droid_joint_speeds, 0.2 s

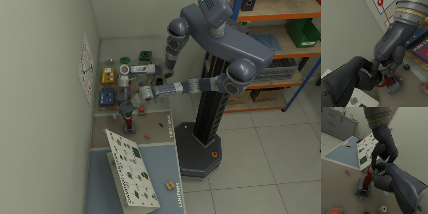R joints 68 17 -45 94 61 -86 -53, 449 -236 152, 5 30 -95, 74 63 23, 0, tips 33 78 95, 29 115 119, 6 40 64, -10 37 59, -22 37 55. L joints -76 51 60 72 -30 -62 -20, 485 -187 177, 3 -3 -100, -79 61 -4, 7, tips 16 -37 124, 24 -58 126, 6 -60 126, -10 -42 59, -22 -40 54. Torso joints 692. Base. Camera 871 578 1379, -38 -45 -81, -77 64 0

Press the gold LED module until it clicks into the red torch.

[-0.09, 0.21, -0.08, 0.14, 0.10, 0.00, 0.34, 1.00, 0.000, 0.000, 0.000, 0.000, -0.025, 0.001, 0.000, 0.000, 0.000, 0.000, 0.000, 0.000, 0.000, 0.000, 0.000, -0.07, 0.08, 0.10, 0.06, -0.09, -0.03, -0.06, 0.84, -0.003, 0.017, 0.000, 0.001, -0.017, 0.001, 0.000, -0.020, 0.001, 0.000, 0.000, 0.000, 0.000, 0.000, 0.000, 0.001, 0.000, 0.000, 0.00]
